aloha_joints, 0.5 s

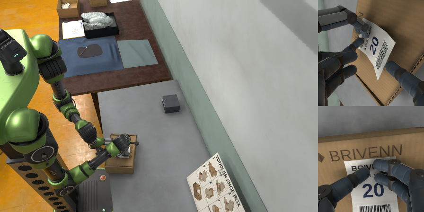R joints -26 -7 113 31 -80 130, 391 -7 102, 1 0 -100, -21 -98 0, 5, tips 0 -10 141, 12 11 142, -12 12 143. L joints -61 -20 128 -6 -105 62, 310 12 142, 72 3 -69, -69 -3 -72, 41, tips 0 30 146, 12 -28 146, -12 -28 146. Torso joints 702. Base. Camera 430 -758 1444, 13 62 -77, 98 -17 3
[-1.064, -0.351, 2.233, -0.098, -1.832, 1.076, 0.33, 0.000, 0.030, 0.146, 0.012, -0.028, 0.146, -0.012, -0.028, 0.146, -0.458, -0.130, 1.981, 0.533, -1.391, 2.268, 0.04, 0.000, -0.010, 0.141, 0.012, 0.011, 0.142, -0.012, 0.012, 0.143, 0.702, 0.000, 0.000, 0.000]

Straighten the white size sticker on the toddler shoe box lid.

[-1.090, -0.370, 2.243, -0.097, -1.826, 1.102, 0.32, 0.000, 0.029, 0.145, 0.012, -0.028, 0.146, -0.012, -0.028, 0.146, -0.453, -0.130, 1.955, 0.541, -1.382, 2.255, 0.19, 0.000, -0.021, 0.145, 0.012, 0.021, 0.147, -0.012, 0.020, 0.146, 0.701, 0.000, 0.000, 0.000]
